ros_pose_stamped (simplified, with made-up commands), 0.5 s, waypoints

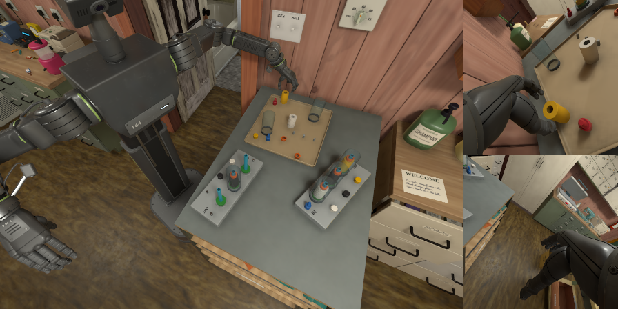R 323 -382 1174, 0 0 -100, 100 0 0, 81, tips 13 -10 103, 18 89 104, 3 90 105, -11 90 102, -24 88 86. L 282 654 951, 0 0 -100, -94 -34 0, 55, tips 12 -6 104, 20 -73 105, 5 -73 105, -9 -34 56, -18 -32 50. Base. Camera 697 -198 1651, -41 41 -81, 75 67 -4
right_pose: {position: {x: 0.3227, y: -0.3815, z: 1.1742}, orientation: {x: -0.707, y: -0.707, z: 0.001, w: 0.000}}
right_gripper: {position: 0.0806}
right_thumb: {thumb_x: 0.0125, thumb_y: -0.0104, thumb_z: 0.1033}
right_index: {index_x: 0.0177, index_y: 0.0890, index_z: 0.1043}
right_middle: {middle_x: 0.0033, middle_y: 0.0896, middle_z: 0.1053}
right_ring: {ring_x: -0.0105, ring_y: 0.0899, ring_z: 0.1022}
right_little: {little_x: -0.0237, little_y: 0.0879, little_z: 0.0858}
left_pose: {position: {x: 0.2820, y: 0.6536, z: 0.9508}, orientation: {x: 0.817, y: -0.577, z: 0.001, w: 0.001}}
left_gripper: {position: 0.0546}
left_thumb: {thumb_x: 0.0124, thumb_y: -0.0059, thumb_z: 0.1041}
left_index: {index_x: 0.0201, index_y: -0.0733, index_z: 0.1051}
left_middle: {middle_x: 0.0054, middle_y: -0.0729, middle_z: 0.1050}
left_ring: {ring_x: -0.0085, ring_y: -0.0339, ring_z: 0.0555}
left_little: {little_x: -0.0176, little_y: -0.0323, little_z: 0.0501}
base: {forward: 0.0000, left: 0.0000, turn_left: 0.000}

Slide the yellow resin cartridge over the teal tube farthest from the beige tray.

right_pose: {position: {x: 0.3234, y: -0.3825, z: 1.1737}, orientation: {x: -0.707, y: -0.707, z: 0.001, w: 0.001}}
right_thumb: {thumb_x: 0.0125, thumb_y: -0.0103, thumb_z: 0.1033}
left_pose: {position: {x: 0.2818, y: 0.6534, z: 0.9483}, orientation: {x: 0.817, y: -0.577, z: -0.001, w: 0.000}}
left_gripper: {position: 0.0545}
left_thumb: {thumb_x: 0.0124, thumb_y: -0.0065, thumb_z: 0.1045}
left_index: {index_x: 0.0201, index_y: -0.0734, index_z: 0.1051}
left_middle: {middle_x: 0.0054, middle_y: -0.0730, middle_z: 0.1047}
left_ring: {ring_x: -0.0086, ring_y: -0.0341, ring_z: 0.0558}
left_little: {little_x: -0.0181, little_y: -0.0325, little_z: 0.0494}
base: {forward: -0.0002, left: 0.0002, turn_left: 0.000}
